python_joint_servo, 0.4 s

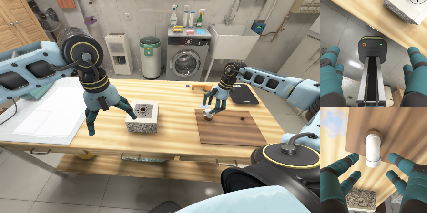R joints 49 90 -59 91 -78 78 9, 408 -492 107, 4 20 -98, -98 18 0, 48, tips 19 -32 131, 19 32 131, -19 33 131, -19 -32 131. L joints 105 15 -85 94 -75 97 -10, 411 -13 276, 0 0 -100, 0 -100 0, 112, tips 19 66 131, 19 -66 131, -19 -66 131, -19 66 131. Torso joints 691. Base. Camera 125 -39 592, 62 -32 -72, -46 -89 0
right.servo_j([0.858, 1.572, -1.026, 1.582, -1.365, 1.365, 0.153])
right.gripper.move(0.048)
right.move_thumb(0.019, -0.032, 0.131)
right.move_index(0.019, 0.032, 0.131)
right.move_middle(-0.019, 0.033, 0.131)
right.move_ring(-0.019, -0.032, 0.131)
left.servo_j([1.834, 0.263, -1.491, 1.639, -1.306, 1.698, -0.167])
left.gripper.move(0.112)
left.move_thumb(0.019, 0.066, 0.131)
left.move_index(0.019, -0.066, 0.131)
left.move_middle(-0.019, -0.066, 0.131)
left.move_ring(-0.019, 0.066, 0.131)
torso.move(0.691)
base.move(0.000, 0.000, 0.000)

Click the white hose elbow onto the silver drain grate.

right.servo_j([0.805, 1.528, -1.064, 1.535, -1.379, 1.275, 0.127])
right.move_thumb(0.019, -0.033, 0.131)
left.servo_j([1.834, 0.263, -1.491, 1.640, -1.306, 1.698, -0.167])
